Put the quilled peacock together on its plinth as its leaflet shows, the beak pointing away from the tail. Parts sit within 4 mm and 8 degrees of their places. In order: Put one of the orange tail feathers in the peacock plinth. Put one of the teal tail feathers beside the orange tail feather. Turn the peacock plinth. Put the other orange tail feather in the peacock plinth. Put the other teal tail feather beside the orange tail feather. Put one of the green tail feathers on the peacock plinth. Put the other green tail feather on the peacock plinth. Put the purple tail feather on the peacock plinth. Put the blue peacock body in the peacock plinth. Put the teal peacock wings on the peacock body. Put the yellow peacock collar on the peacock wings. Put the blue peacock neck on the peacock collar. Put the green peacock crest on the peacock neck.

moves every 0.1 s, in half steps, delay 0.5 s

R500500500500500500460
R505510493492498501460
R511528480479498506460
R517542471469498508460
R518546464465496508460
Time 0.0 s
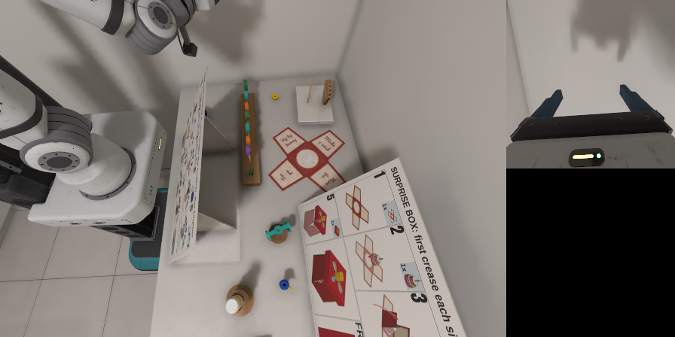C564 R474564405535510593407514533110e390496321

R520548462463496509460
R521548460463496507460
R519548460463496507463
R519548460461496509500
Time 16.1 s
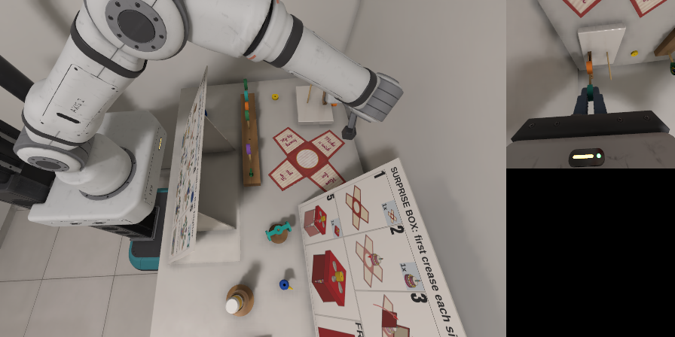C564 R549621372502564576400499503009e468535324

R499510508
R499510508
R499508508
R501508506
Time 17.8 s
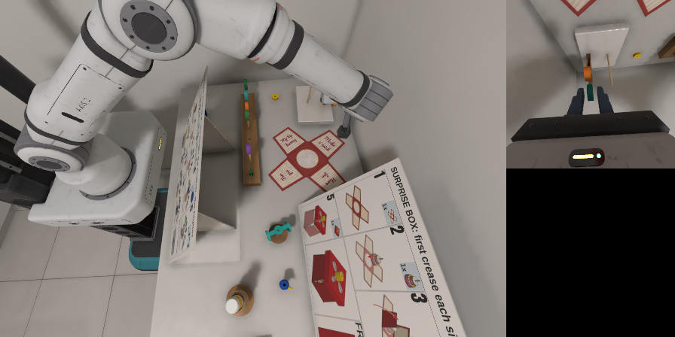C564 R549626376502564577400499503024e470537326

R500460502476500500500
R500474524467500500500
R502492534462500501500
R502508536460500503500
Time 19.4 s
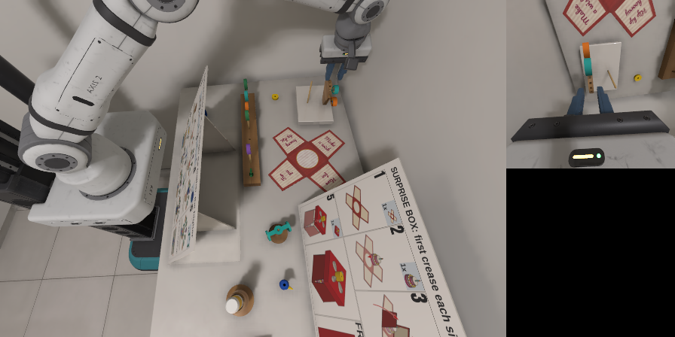C564 R550627387500599517400499503024e466538348

hold
hold
hold
R500502500
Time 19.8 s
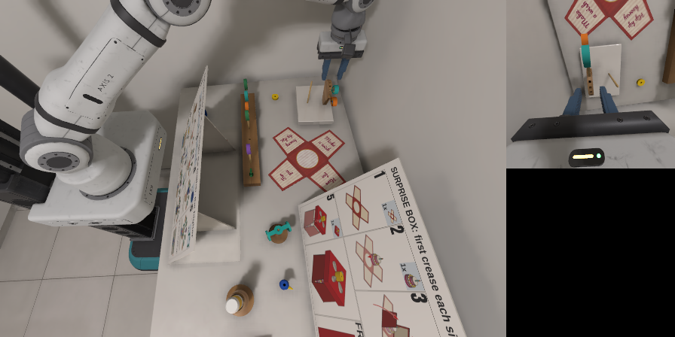C564 R550630390499600500400499503034e468544355

R500518500
R500534500
R500546500
R498548500
R498542500
R500530500500498500466
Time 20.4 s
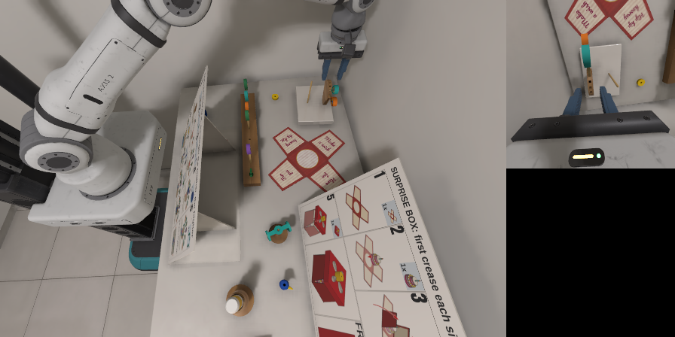C564 R550630390499600500400499503034e468544355

R500516500
R500508498
hold
R500500500
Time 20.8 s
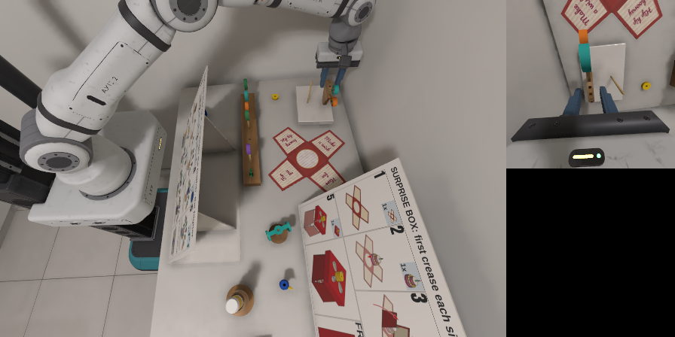C564 R550637390499600500400499503034e470547356

hold
hold
hold
hold
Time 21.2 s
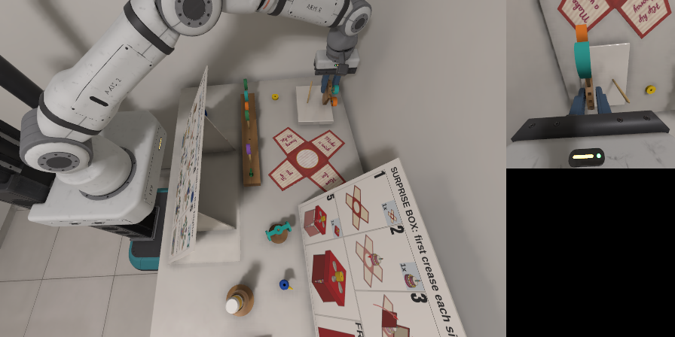C564 R549643390499600500400499502014e471549356

R496486501500494500500
R494474503500488500500
R492468503500476500500
R491472506500468500500
R489476506500464502500
R489480506498464502500
R489482504500462502500
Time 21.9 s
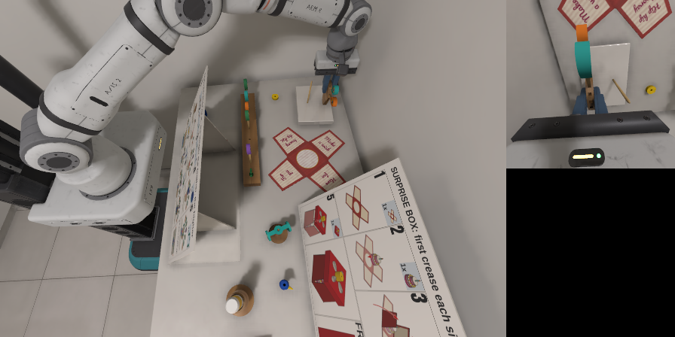C564 R549643390499600500400499501011e470549356

R491488504500462502500
R492488503500462502500
R494492503498462502500
R494492503498462502500
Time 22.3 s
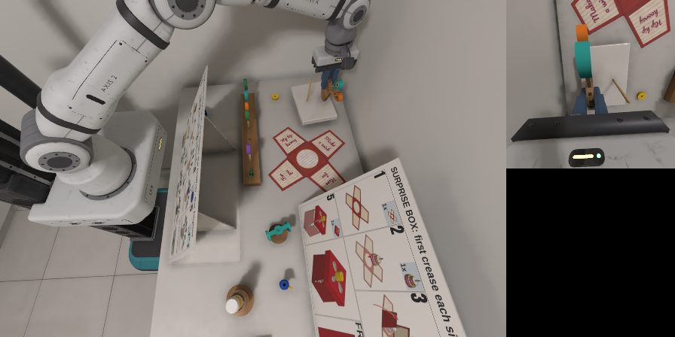C564 R548640391500600500401500483011e468546356

R494494503498464502500
R494494503500464502500
R494494503500462502500
R496496501500462502500
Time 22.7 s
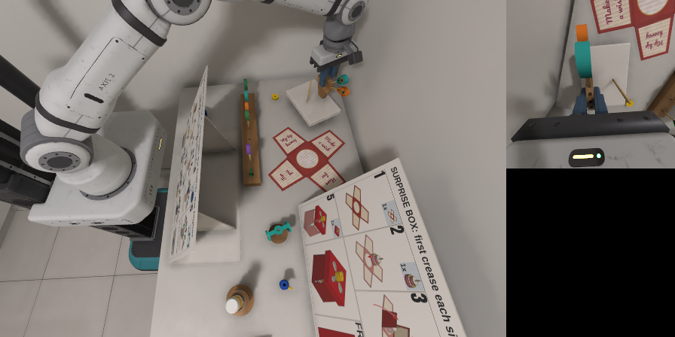C564 R546638392499600500411499454011e467544356

R496496503498462500500
R494496503498464500500
R492496503498462500500
R492498503498462502500
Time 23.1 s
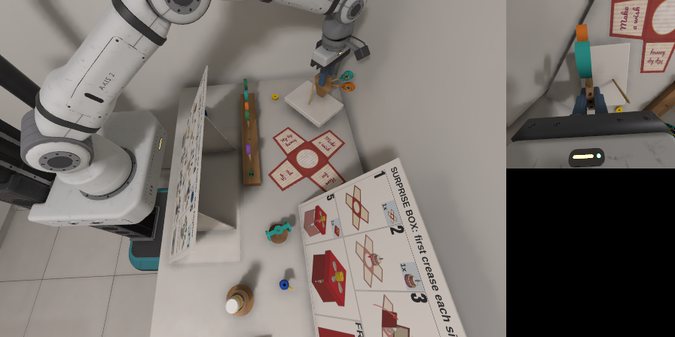C564 R546638393499600499425499434011e467544357

R492498503498464502500
R491500506498468500500
R489500506498472500500
R491502506498478500500
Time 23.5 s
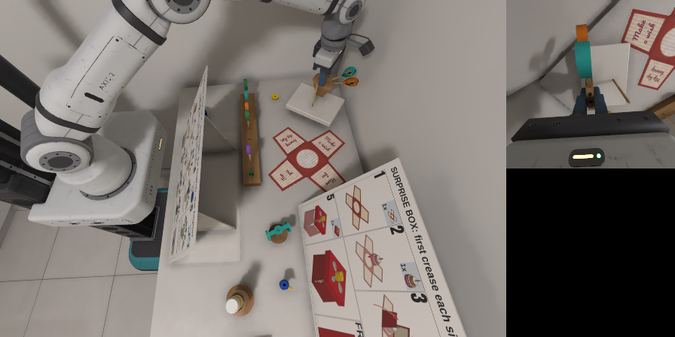C564 R545638394499600500446499416011e467544357

R493504505498484500500
R494502503
hold
hold
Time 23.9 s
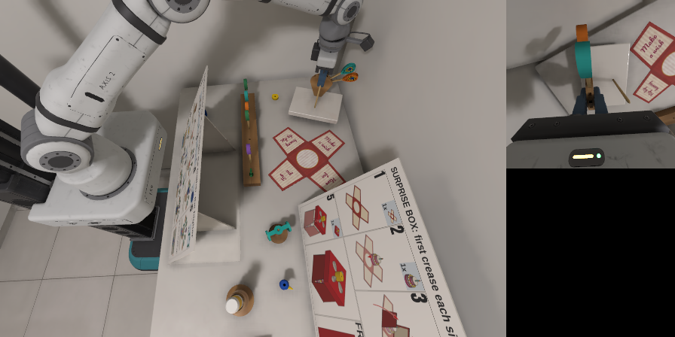C564 R544639395499600500470499405011e467544358

hold
hold
hold
R497492496
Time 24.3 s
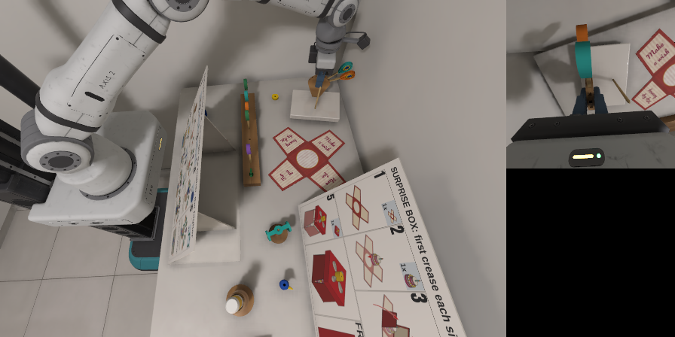C564 R543641396499600499485499401011e466544359

hold
R498490498
hold
R498492500
R498494498
R498498498
R498502498
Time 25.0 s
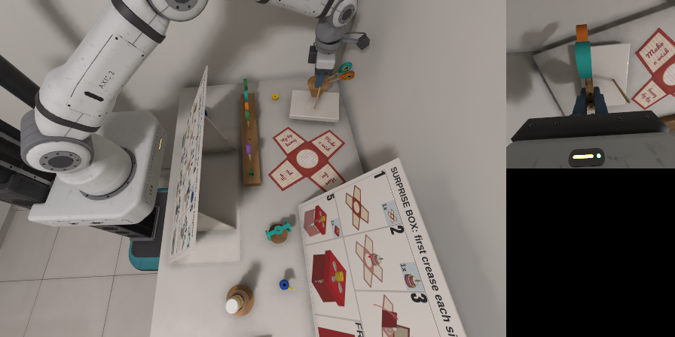C564 R542641396499600499485499401011e466544359

R498506498
R498506500
R498504500
R500506500
R500494500
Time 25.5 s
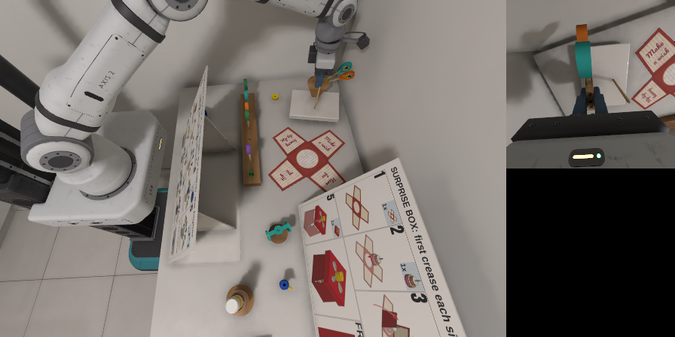C564 R542641396499600499485499401011e466544359

hold
hold
R498494498
hold
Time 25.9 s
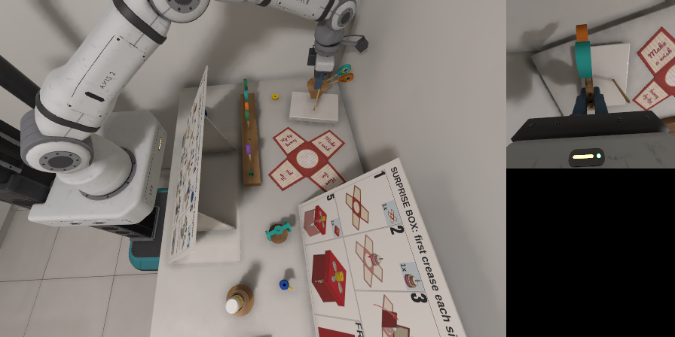C564 R542643396499600499485499401011e467545359

hold
R498500498500500500520
hold
hold
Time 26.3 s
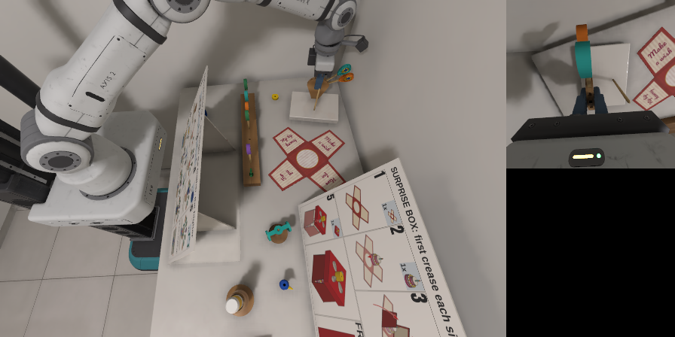C564 R542643396499600499485499401011e467545359

hold
R500500500
hold
hold
R498482500
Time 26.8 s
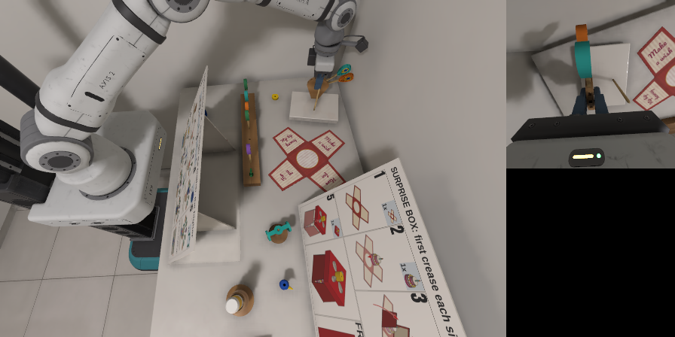C564 R542643396499600500485500401017e467545359

R498456500500498500500
R493440497502494498500
R485440495502486498500
R474458490503476495500
R463478488505468495497
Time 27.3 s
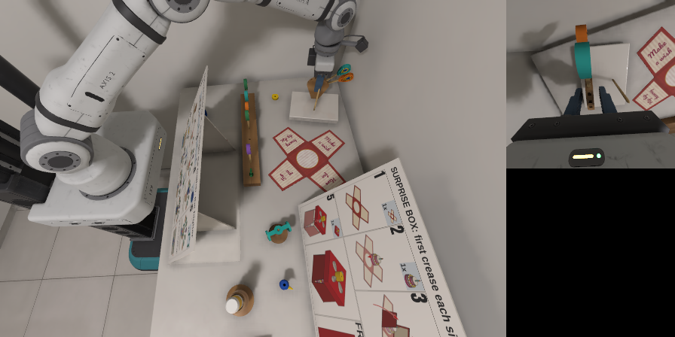C564 R542643396499600499485499401031e467545359

R459494485507464495500
R459496485507462493500
R459498485505462493500
R459498487505462493500
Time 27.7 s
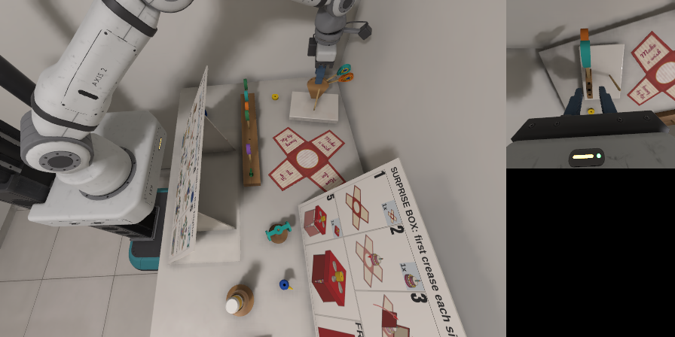C564 R541633395500600500489500401031e463539357

R459498487505462495500
R459498485507462495500
R457496485507462493500
R457496485505462493500
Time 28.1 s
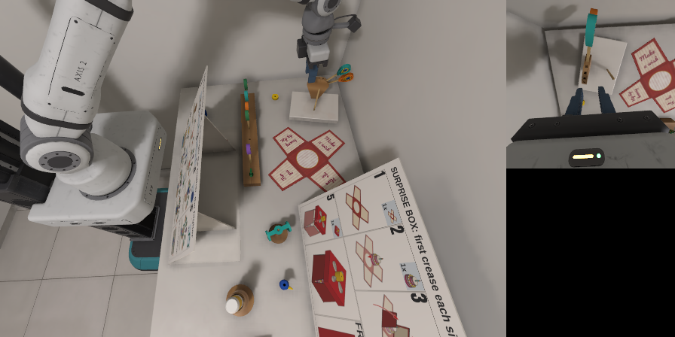C564 R533630393504600505514505401028e456529353

R459498487505462493500
R459498487505462495500
R457498485507462495500
R457496485507462493500
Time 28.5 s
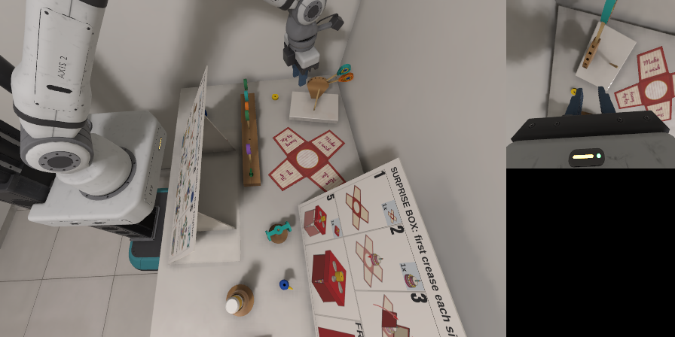C564 R525630390506599511541508409028e450521349

R457498487505462493500
R457498487505462493500
R457498487505462495500
R457496485507462495500
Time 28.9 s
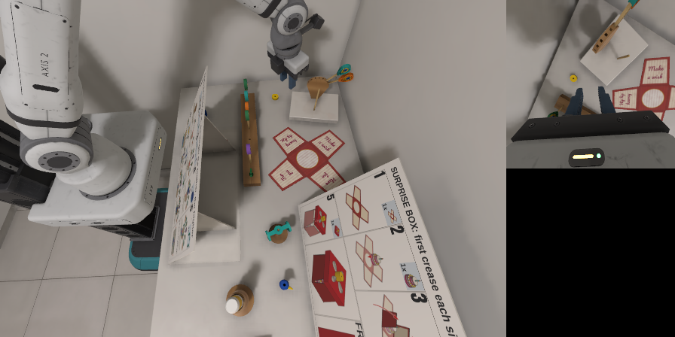C564 R517630387507598517562508422028e444516346

R457498485507462493500
R457498485507462493500
R457498485505462493500
R457498485505462493500
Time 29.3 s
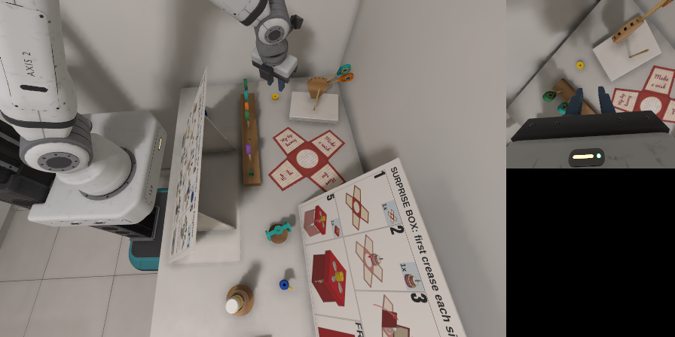C564 R507629384507597524583508445028e438511342

R459500487505464495500
R461502487505466495500
R468510490505472495500
R474516492504478497500
